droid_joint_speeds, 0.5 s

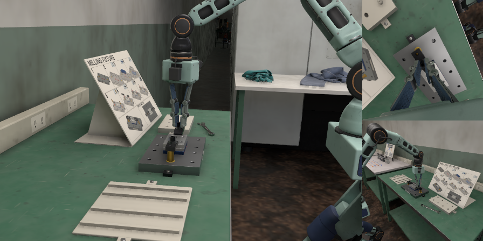R joints 30 35 33 93 -21 59 -64, 548 -60 92, 0 0 -100, -96 29 0, 12. Torso joints 324. Base. Camera 413 1092 387, 11 -96 -25, -99 -12 3

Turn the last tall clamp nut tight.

[-0.29, -0.08, -0.43, -0.01, 0.30, -0.05, 1.81, 1.00, 0.000, 0.000, 0.000, 0.000]
